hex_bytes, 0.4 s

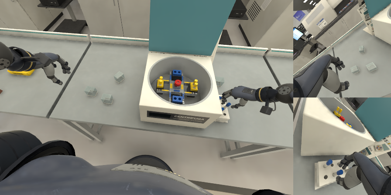R 429 568 314, 1 100 0, -68 0 73, 28, tips 15 25 124, 24 68 125, 6 69 125, -10 40 66, -22 39 59. L -342 387 342, 0 100 0, -6 0 -100, 44, tips 15 -17 124, 24 -76 126, 7 -76 125, -10 -40 66, -21 -39 59. Base. Camera 666, 0 85 53, 100 0 0

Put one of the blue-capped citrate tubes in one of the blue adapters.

8097D381E7ED816800EAD7FD8738018017728068017818038008008008008008008008008008008008008C4800800800800800800800800800800800800800800800800800800
